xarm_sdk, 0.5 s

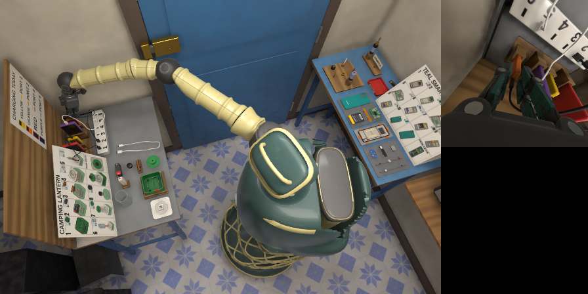R 1030 -492 964, 29 18 -94, -52 86 0, 20. Base. Camera 252 319 2322, 1 -41 -91, -100 1 -1
arm.set_servo_cartesian([1029.7, -491.7, 963.9, 179.8, 20.0, -148.9])
arm.set_gripper_position(153)
base.move(0.0, 0.0, 0.0)

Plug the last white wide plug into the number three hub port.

arm.set_servo_cartesian([1017.4, -504.2, 1036.3, 184.0, 8.9, -136.8])
